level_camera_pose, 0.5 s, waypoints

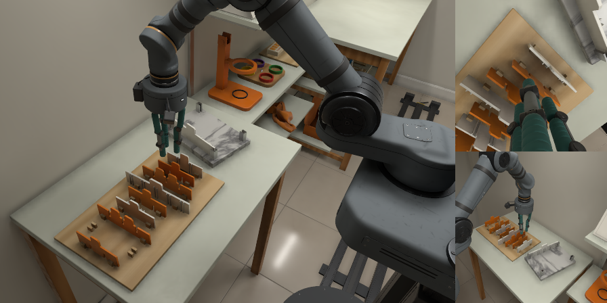R -114 618 704, 0 100 -1, 57 0 82, 28. Camera 1535, 4 66 75, 100 -7 0
R472655426500600499557500582028

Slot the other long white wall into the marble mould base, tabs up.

R467655412500600500598500520028
